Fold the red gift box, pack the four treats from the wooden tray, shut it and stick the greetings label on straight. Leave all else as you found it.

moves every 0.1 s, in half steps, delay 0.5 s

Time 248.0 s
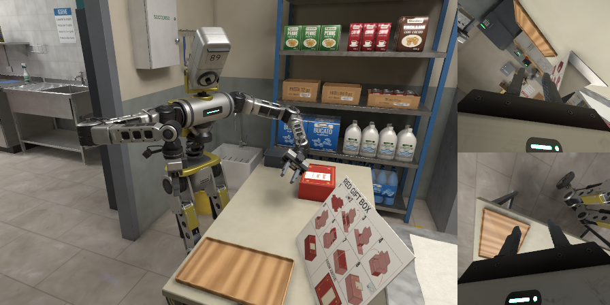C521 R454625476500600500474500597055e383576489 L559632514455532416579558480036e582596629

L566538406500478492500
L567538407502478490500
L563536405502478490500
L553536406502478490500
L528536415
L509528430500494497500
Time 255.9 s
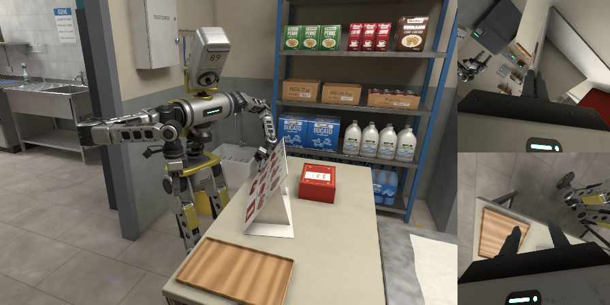C521 R454625476500600500474500597055e383576489 L539651573464537414585550486003e551598683

hold
L500502500499500499533
hold
hold
hold
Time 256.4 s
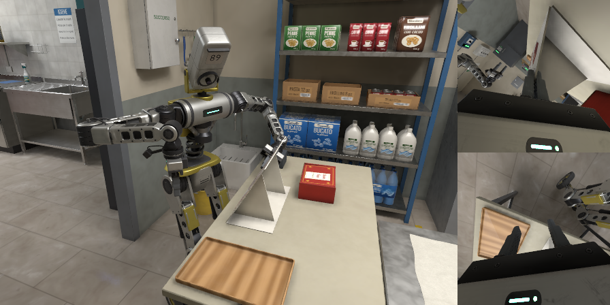C521 R454625476500600500474500597055e383576489 L542651581448537423581550469003e553594683

L503498500
L516488518e484496512
L531478540500500500507e458504528
L537468550e442512534
L537458547500500500524e439522528
L534446537e447526519
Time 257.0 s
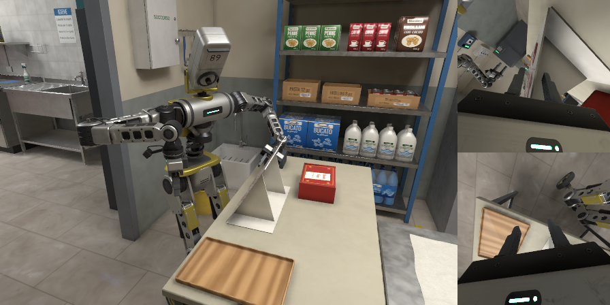C521 R454625476500600500474500597055e383576489 L542651581448537423581549469036e553594683

L533438527500500500517e458528511
L530434521e469534501
L527434518e478536496
L518456511e490524495
L507482505e497510497
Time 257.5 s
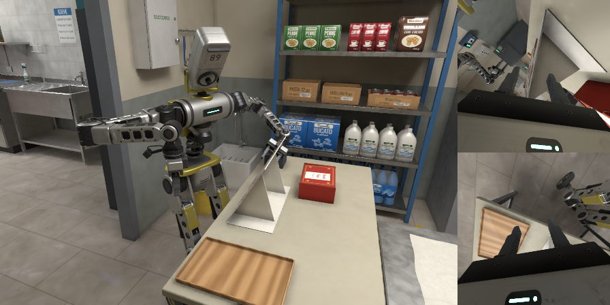C521 R454625476500600500474500597055e383576489 L551643591448537423581549469060e539598690

hold
L500500500500500500500
hold
hold
hold
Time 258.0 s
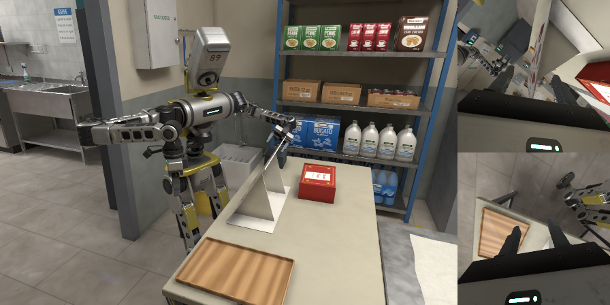C521 R454625476500600500474500597055e383576489 L557629596448537423581549469077e534604690

hold
hold
hold
hold
hold
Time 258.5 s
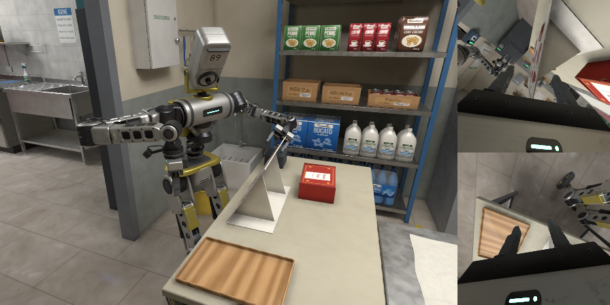C521 R454625476500600500474500597055e383576489 L557629596448537423581549469077e534604689

hold
hold
hold
hold
hold
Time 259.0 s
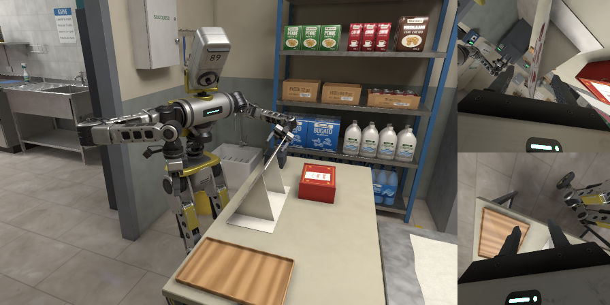C521 R454625476500600500474500597055e383576489 L557629596448537423581549469077e534604689

done
